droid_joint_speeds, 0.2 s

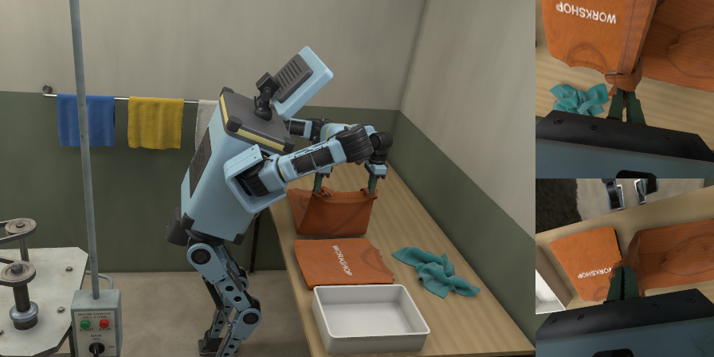R joints 146 21 -111 128 -65 69 -85, 311 -70 1055, 0 -4 -100, -1 100 -4, 3. L joints 105 -6 -68 61 75 -104 64, 531 -76 1057, 2 -5 -100, 1 100 -5, 8. Torso joints 459. Base. Camera -235 -1679 1981, 19 86 -47, 98 -15 11

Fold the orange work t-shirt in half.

[0.00, -0.02, 0.01, -0.02, 0.01, 0.00, 0.01, 0.97, -0.01, 0.02, 0.01, 0.03, 0.00, 0.00, 0.00, 0.95, 0.000, 0.000, 0.062, 0.00]
